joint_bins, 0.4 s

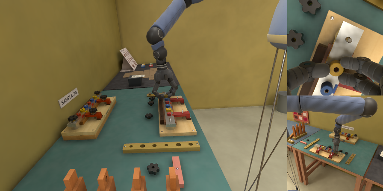R joints 86 50 -119 114 -65 -13 -55, 583 -325 55, -7 -5 -100, -89 -45 8, 15, tips 0 -20 157, 15 18 160, -15 17 160. Torso joints 881. Camera 511 585 426, 21 -91 -36, -98 -19 -9

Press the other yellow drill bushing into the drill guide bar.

129 128 128 128 127 128 128 41 128 123 128 128 133 128 128 133 128 128
